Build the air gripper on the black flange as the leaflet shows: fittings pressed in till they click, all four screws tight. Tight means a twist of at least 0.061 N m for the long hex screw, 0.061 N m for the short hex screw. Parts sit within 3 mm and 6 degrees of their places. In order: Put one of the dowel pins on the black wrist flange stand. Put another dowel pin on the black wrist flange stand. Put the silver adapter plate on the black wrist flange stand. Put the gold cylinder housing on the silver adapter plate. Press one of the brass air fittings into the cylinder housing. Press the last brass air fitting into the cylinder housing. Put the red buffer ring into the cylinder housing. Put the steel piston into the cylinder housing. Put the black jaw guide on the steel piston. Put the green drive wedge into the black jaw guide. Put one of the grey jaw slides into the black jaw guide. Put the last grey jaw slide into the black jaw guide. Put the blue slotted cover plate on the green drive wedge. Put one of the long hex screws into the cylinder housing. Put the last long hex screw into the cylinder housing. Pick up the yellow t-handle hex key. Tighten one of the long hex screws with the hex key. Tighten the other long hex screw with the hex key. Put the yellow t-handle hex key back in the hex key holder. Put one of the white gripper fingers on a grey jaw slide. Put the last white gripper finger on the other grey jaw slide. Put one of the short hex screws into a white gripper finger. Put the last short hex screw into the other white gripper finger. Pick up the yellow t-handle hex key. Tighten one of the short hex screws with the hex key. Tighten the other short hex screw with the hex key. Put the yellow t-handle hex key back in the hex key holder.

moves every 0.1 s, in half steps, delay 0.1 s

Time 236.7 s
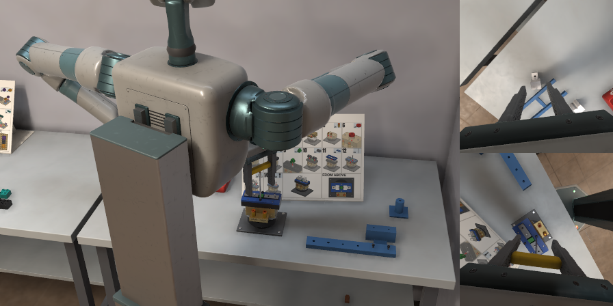C532 R514757610500600500426500432079e589652597 L407781648500600500575500566052e345657659

R501506498500590500500
R502502497500634500500
R502500497500654500500
R502500497500662500500
R502500497500664500500
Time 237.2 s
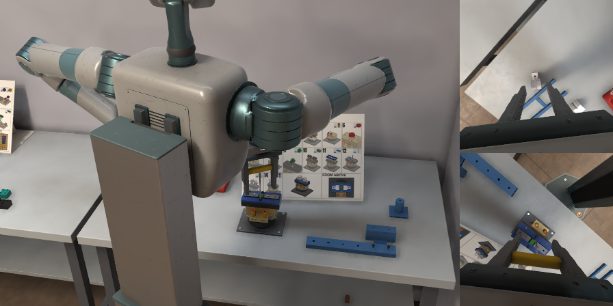C532 R514757610500600500400500492079e592663592 L408781648500600500575500566052e345657659

R502502497500664500500
R502502497500664500500e510568467
R502502497500666500500
R504502495500666500500
R504502495500666500500
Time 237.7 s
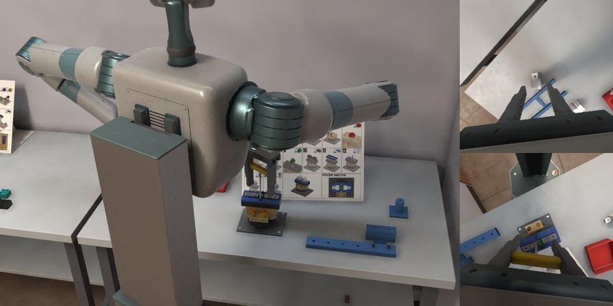C532 R514757610500600500449500586079e594676586 L407781648500600500575500566052e345657659

R502502494500664500500
R502502494501664498500
R501502496501664498500
R501500496500664500500
R501500496500664500500e484570465
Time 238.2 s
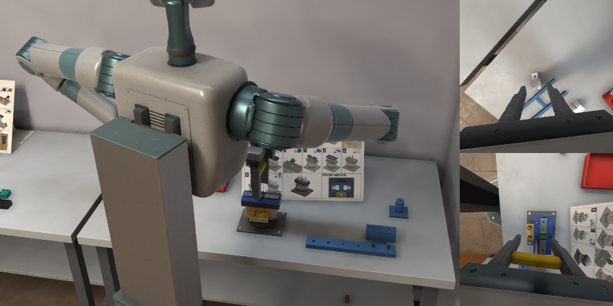C532 R514758610500600500555500583079e593691579 L407781648500600500575500566052e346657659

R501502496500666500500
R501502496500666500500
R501502496500664500500
R501502496500664500500
R501502496500664500500
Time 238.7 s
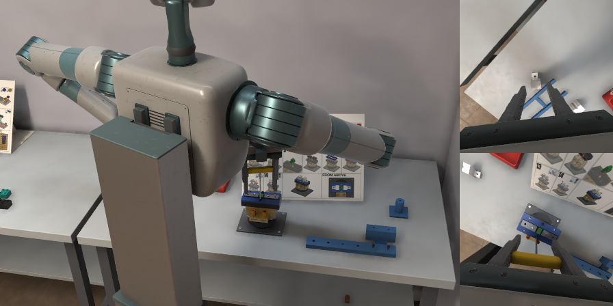C532 R514758610500600500599500486079e588706571 L407781648500600500575500566052e346657660

R501502496500664500500
R501502496500664500500
R501502496500656500500e446572468
R501502496498616499500
hold
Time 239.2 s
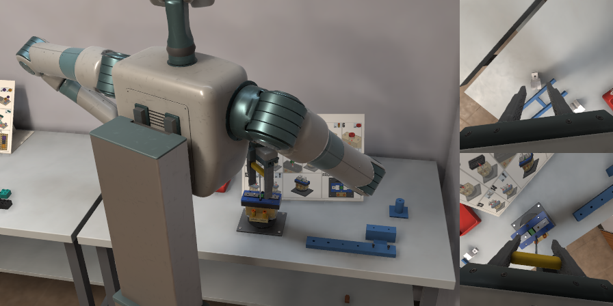C532 R514758610499600501533501406079e579720564 L407781648500600500575500566052e346657659

R501502496498528499500
hold
hold
hold
R501494496e504490508
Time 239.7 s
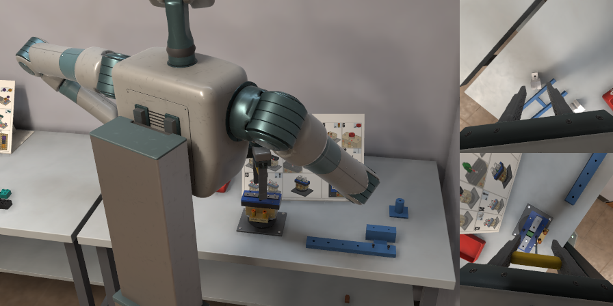C532 R514758610500600500513500401079e578722564 L407781648500600500575500566052e346657659

R501488496500490500500e512480514
R501486496500450500500
R501488496500400500500
R501492496500362500500
R502496497500344500500
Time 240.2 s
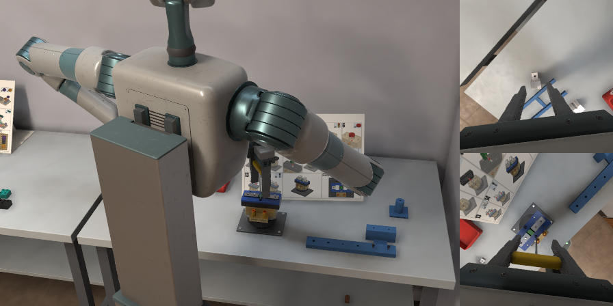C532 R514756610500600500552500414079e583714568 L408781648500600500575500566052e346657659

R502498497500340500500
R502498497500338500500
R501498496499338502500
R501498496499336502500
R502498497499336502500
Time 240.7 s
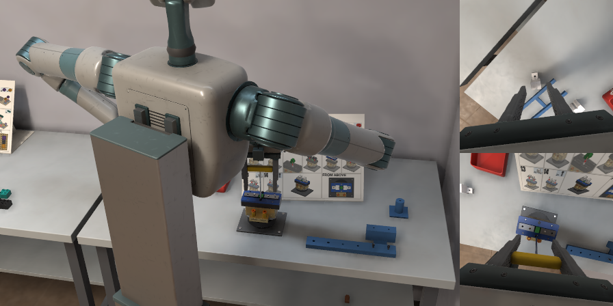C532 R514756610500600500600500508079e591699575 L408781648500600500575500566052e346657659

R501498498500336500500
R501498498500336500500e517422536
R501498498500336500500
R501498498500336500500
R501498498498336499500
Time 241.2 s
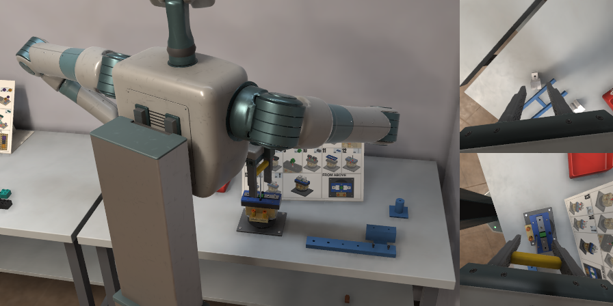C532 R514756610500600501536499593079e594684582 L407781648500600500575500566052e345657659

R501498498498336499500
R501498498498336499500
R500498497499336502500e495428532
R500498497499336502500
R500498497500336500500
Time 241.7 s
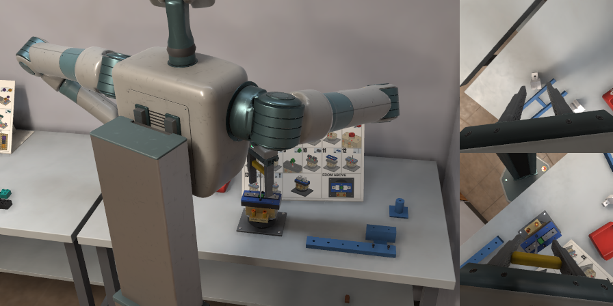C532 R514756610500600500431500573079e594671588 L407781648500600500575500566052e345657659

R500500497500336500500
R500498497500336500500
R500498497498336499500e478430534
R500498497500336500500
R500500497500346500500
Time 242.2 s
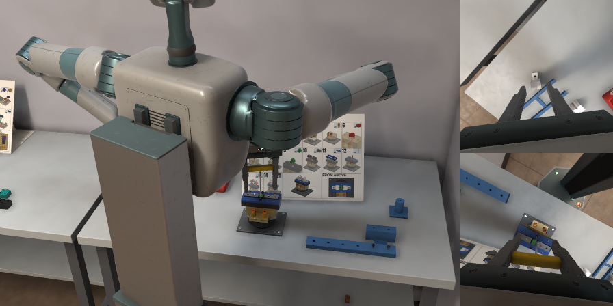C532 R514756610500600500405500470079e591657594 L408781648500600500575500566052e346657659

R500504497500386500500
R500508497500442500500
R501508498500522500500e498514499
R502506497500590500500e512540484
R502502497501634498500
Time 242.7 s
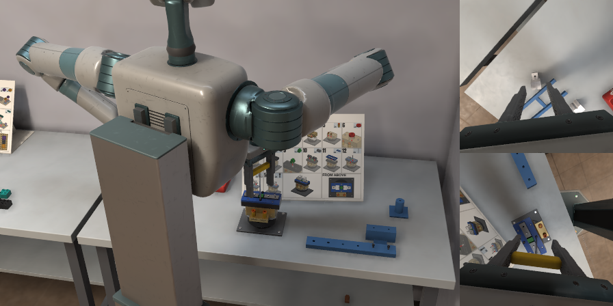C532 R514758610500600500418500443079e590655596 L407781648500600500575500566052e346657659

R502500497500654500500
R502500497500662500500
R502500497502664501500
R502500497500666500500e512568469
R504502495500666500500
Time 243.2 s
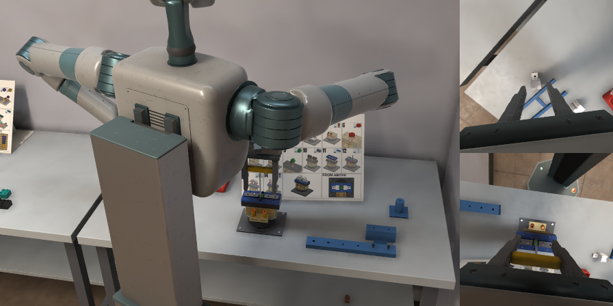C532 R514758610500600500411500546079e594668590 L408781648500600500575500566052e346657659

R504502495500666500500
R504502495500664500500
R504502495500664500500
R502502494500664500500
R502502494500666500500
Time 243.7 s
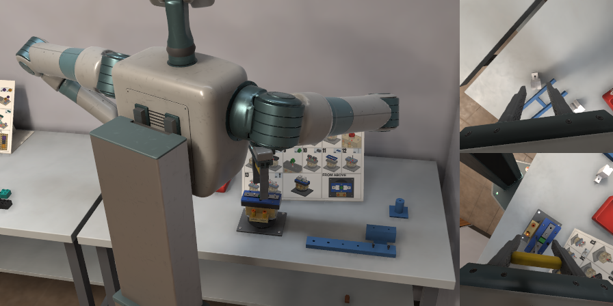C532 R514758610500600500503500600079e595682583 L407781648500600500575500566052e346657659

R502502494500666500500e490570467
R501500496500666500500
R501502496500664500500
R501502496500664500500
R501502496500664500500
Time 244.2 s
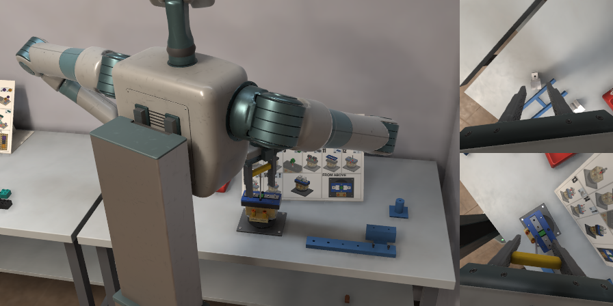C532 R514758610500600500591500541079e592696576 L407781648500600500575500566052e346657659

R501502496500664500500
R501502496500664500500
R500502497500666500500
R500502497500666500500
R500502497500666500500
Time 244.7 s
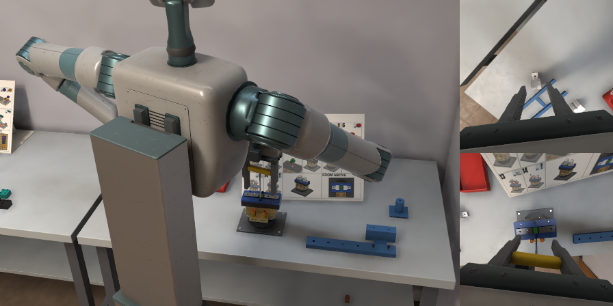C532 R514758610500600500576501436079e585712568 L407781648500600500575500566052e346657659

R500502497500656500500
R502502497500614500500e459550475
R502502497500566500500
hold
hold
